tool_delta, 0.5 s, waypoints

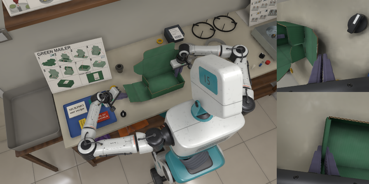R 242 1245 825, -2 100 0, -92 -2 -38, 9. L -108 1239 661, 55 71 44, -55 70 -44, 4. Base. Camera 1280, -2 87 48, 100 2 0

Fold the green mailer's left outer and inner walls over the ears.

R500502502502501500497 L507417501516517514548 B500500500
